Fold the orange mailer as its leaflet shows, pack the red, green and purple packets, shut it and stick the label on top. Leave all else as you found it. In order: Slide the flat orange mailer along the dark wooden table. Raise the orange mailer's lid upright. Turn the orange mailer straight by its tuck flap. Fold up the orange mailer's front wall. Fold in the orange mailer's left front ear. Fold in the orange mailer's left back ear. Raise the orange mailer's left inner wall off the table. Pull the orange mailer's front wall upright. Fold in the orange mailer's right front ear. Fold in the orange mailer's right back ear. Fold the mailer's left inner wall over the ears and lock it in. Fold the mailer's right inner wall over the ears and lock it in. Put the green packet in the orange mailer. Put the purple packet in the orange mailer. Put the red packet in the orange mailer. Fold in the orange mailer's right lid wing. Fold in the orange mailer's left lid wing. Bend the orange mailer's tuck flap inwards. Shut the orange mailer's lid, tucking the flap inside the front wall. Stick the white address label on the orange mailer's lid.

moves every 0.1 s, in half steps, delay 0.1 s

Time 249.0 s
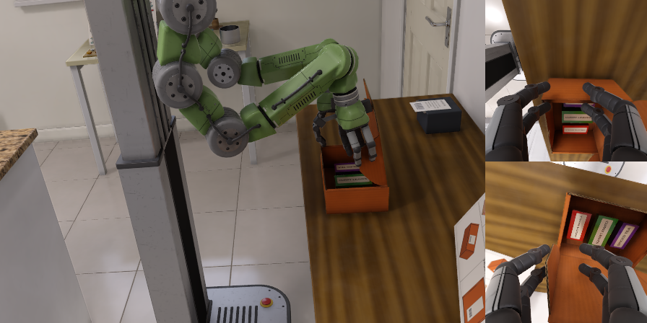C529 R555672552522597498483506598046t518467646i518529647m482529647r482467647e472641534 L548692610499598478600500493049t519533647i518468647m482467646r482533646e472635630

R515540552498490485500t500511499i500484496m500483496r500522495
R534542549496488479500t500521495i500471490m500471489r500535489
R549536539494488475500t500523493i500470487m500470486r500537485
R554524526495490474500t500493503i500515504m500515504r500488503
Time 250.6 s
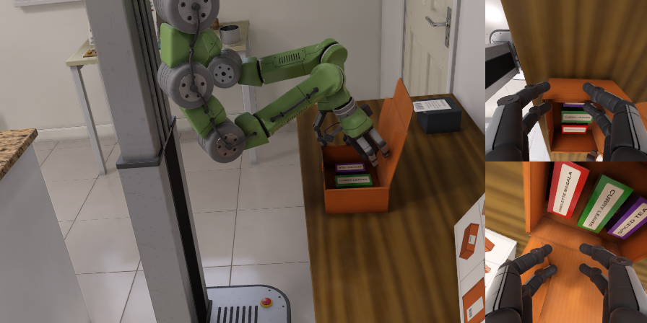C529 R567682565546589498475516595042t518471647i518529646m482529647r482476646e471644535 L548692610499597478600499493049t519533647i518468647m482469647r482538647e472635630

R435476472498496522500i500504500r500469500 Lr500499501
R432472465496486518500r500474499 Lm500494502r500497500
R444476466492478514500 Lm500491503r500496500
R457484478489472510500r500482499 Lm500489504r500496499
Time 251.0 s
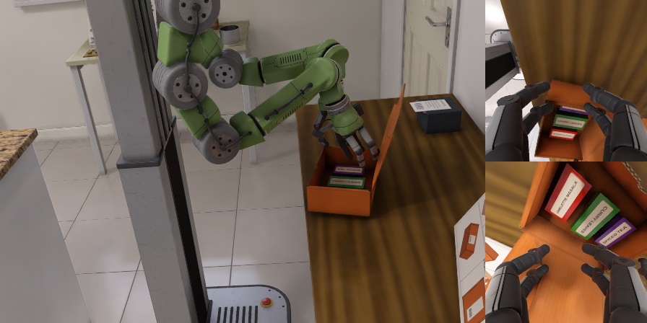C529 R555679560534594499466513593049t518468647i518533646m482533647r482461647e465643532 L548693610498598478600500494049t519533647i518468647m482473645r482537648e473635630

R469490490488468509500r500485499 Lm500488504r500497499
R478494498488464509500r500489499 L495516501503500499500m500487504
R481494500488464509500r500493499 L495516501m500487504
R479498504489464510500r500502500 Lm500488503
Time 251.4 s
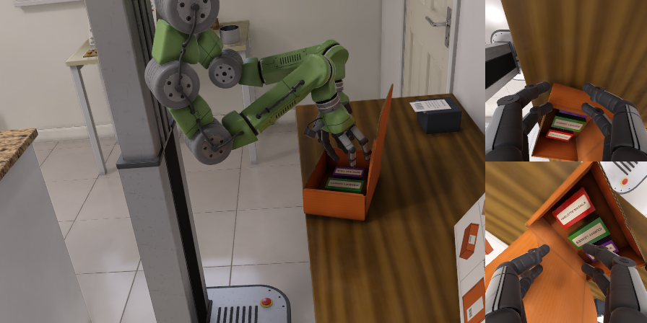C529 R549677558529596499444517581050t518467647i518533646m482533647r482449647e463642531 L548693610498598478600501494049t519533647i518468647m482469646r482533647e473635630

R477498503489464510500r500507500 Lm500488503
R477500500492464509500r500510501 Lm500488503
R477502495494464510500r500511500
R475504492494464510500r500510500 Lm500488503
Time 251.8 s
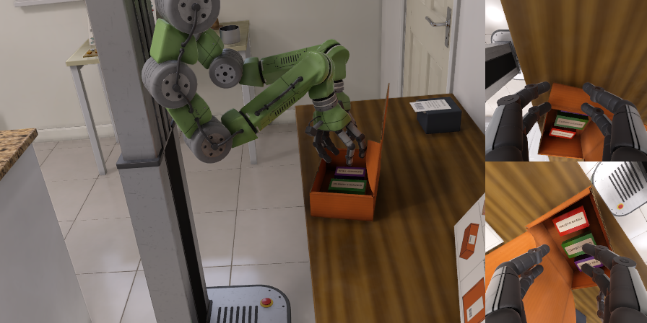C529 R544677558523597500425518563050t518468647i518533646m482533647r482456647e462641531 L548693610498598478600501494049t519533647i518468647m482468646r482533647e473635630

R472506488494464510500r500508500
R474508484495464509500r500506500
R478510479495464509500
R481510477494464510500
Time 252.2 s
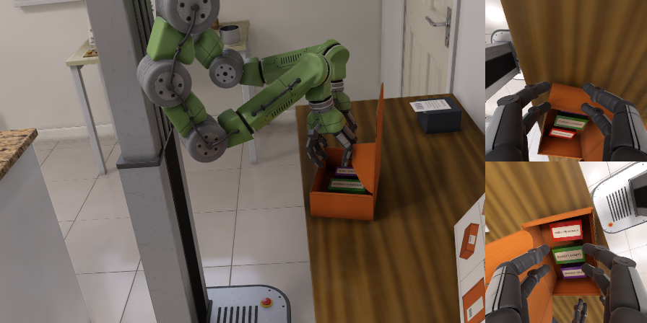C529 R539679556516599501410514541050t518467646i518533646m482533647r482466647e459640530 L548693610498598478600501494049t519533647i518468647m482467647r482533647e473635630

R485512474495466511500 Lm500488502
R491512469498466511500
R499514452505470510500 Lm500487502
R503518429516474512500
